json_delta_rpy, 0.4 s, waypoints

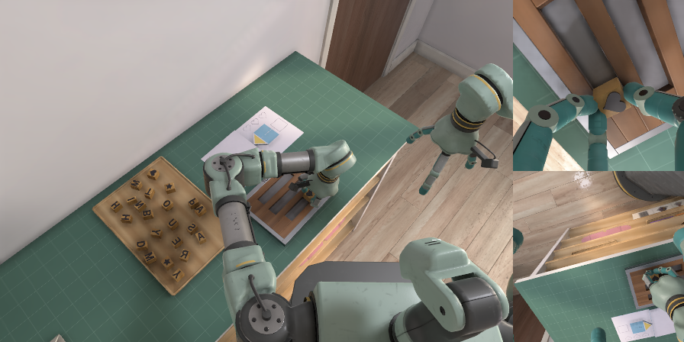R 423 -182 306, 0 0 -100, 0 100 0, 142, tips 0 -82 147, 71 41 147, -71 41 147. L 479 60 37, 9 9 -99, 67 73 13, 18, tips 0 34 147, 7 -5 146, -7 -5 147. Base. Camera -81 235 1046, 54 0 -84, 1 -100 1

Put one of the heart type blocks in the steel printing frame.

{"right": {"position": {"x": -0.1, "y": 0.5, "z": 0.1}, "rotation": {"roll": 0.0, "pitch": -0.1, "yaw": 0.0}}, "left": {"position": {"x": 3.2, "y": 1.8, "z": -4.6}, "rotation": {"roll": -4.7, "pitch": 4.4, "yaw": -0.1}, "grip": 0.03, "thumb": {"thumb_x": 0.0, "thumb_y": -9.7, "thumb_z": -2.8}, "index": {"index_x": -4.1, "index_y": 5.8, "index_z": -3.2}, "middle": {"middle_x": 4.7, "middle_y": 6.1, "middle_z": -3.5}}}
